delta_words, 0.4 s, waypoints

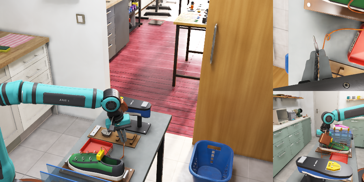R -63 880 1080, 22 97 1, -97 22 -8, 5. Camera 1851, 0 50 87, 100 0 0

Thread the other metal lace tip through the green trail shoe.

R left 118 up 15 away 23 tipnear 16 ccw 41 tipright 7 close 5
